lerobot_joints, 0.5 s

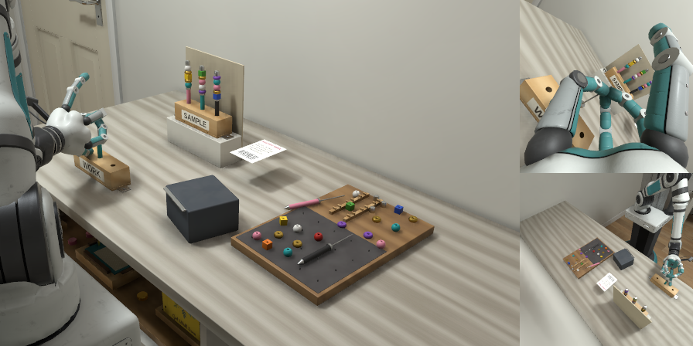R joints -66 38 118 -135 70 -105, 468 518 146, 91 42 -4, 42 -91 -3, 0, tips 0 -7 134, 89 -29 145, 6 5 135, -6 5 135, -90 -29 145. Torso joints 593. Base. Camera -111 -565 622, 64 62 -46, 71 -70 3
{"j1.pos": -66.4, "j2.pos": 38.2, "j3.pos": 117.9, "j4.pos": -135.0, "j5.pos": 70.0, "j6.pos": -105.0, "grip.pos": 0, "thumb_x.pos": 0.0, "thumb_y.pos": -6.7, "thumb_z.pos": 134.1, "index_x.pos": 88.8, "index_y.pos": -29.0, "index_z.pos": 144.8, "middle_x.pos": 5.8, "middle_y.pos": 4.8, "middle_z.pos": 134.6, "ring_x.pos": -5.8, "ring_y.pos": 4.9, "ring_z.pos": 134.9, "little_x.pos": -89.8, "little_y.pos": -29.3, "little_z.pos": 145.0, "t1.pos": 592.6, "forward.pos": 0.0, "left.pos": 0.0, "turn_left.pos": 0.0}

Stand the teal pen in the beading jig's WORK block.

{"j1.pos": -66.3, "j2.pos": 38.5, "j3.pos": 117.7, "j4.pos": -135.1, "j5.pos": 70.1, "j6.pos": -104.8, "grip.pos": 0, "thumb_x.pos": 0.0, "thumb_y.pos": -4.7, "thumb_z.pos": 133.1, "index_x.pos": 89.4, "index_y.pos": -29.2, "index_z.pos": 144.7, "middle_x.pos": 4.8, "middle_y.pos": 3.8, "middle_z.pos": 134.7, "ring_x.pos": -4.8, "ring_y.pos": 2.9, "ring_z.pos": 133.9, "little_x.pos": -89.1, "little_y.pos": -29.2, "little_z.pos": 145.8, "t1.pos": 592.6, "forward.pos": 0.0, "left.pos": 0.1, "turn_left.pos": 0.0}
